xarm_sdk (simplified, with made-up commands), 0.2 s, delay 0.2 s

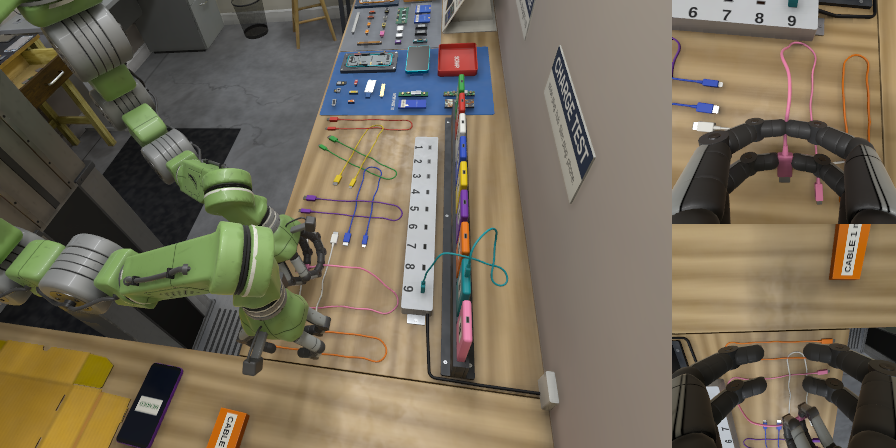R 516 -219 156, 0 0 -100, -100 1 0, 35, tips 18 -26 131, 18 26 130, -18 26 130, -18 -26 130. L 505 -32 77, 44 0 -90, 4 -100 2, 0, tips 18 7 131, 18 -5 132, -18 -12 130, -18 15 130. Base. Camera 712 -423 756, -21 58 -78, 98 17 -14
right.set_servo_cartesian([516.1, -218.6, 155.9, 179.8, 0.1, -90.5])
right.set_gripper_position(239)
right.move_thumb(18.2, -25.6, 130.5)
right.move_index(18.4, 25.9, 130.4)
right.move_middle(-18.4, 25.9, 130.1)
right.move_ring(-18.4, -25.7, 130.4)
left.set_servo_cartesian([504.7, -32.2, 77.5, 178.5, -26.4, 2.8])
left.set_gripper_position(0)
left.move_thumb(18.3, 7.0, 131.3)
left.move_index(18.4, -4.6, 131.7)
left.move_middle(-18.4, -11.9, 129.9)
left.move_ring(-18.4, 15.2, 129.6)
base.move(0.0, 0.0, 0.0)

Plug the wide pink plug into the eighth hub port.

right.set_servo_cartesian([515.9, -218.7, 156.0, 179.8, 0.1, -90.5])
right.set_gripper_position(240)
right.move_thumb(18.1, -25.6, 130.5)
right.move_index(18.4, 25.9, 131.2)
right.move_middle(-18.4, 26.2, 130.2)
right.move_ring(-18.4, -26.0, 130.5)
left.set_servo_cartesian([550.5, -18.6, 103.7, 179.2, -43.6, 1.4])
left.move_thumb(18.3, -15.9, 110.3)
left.move_index(18.4, 28.0, 98.2)
left.move_middle(-18.4, 19.4, 103.5)
left.move_ring(-18.4, -16.5, 105.1)
base.move(0.1, 0.0, 0.0)
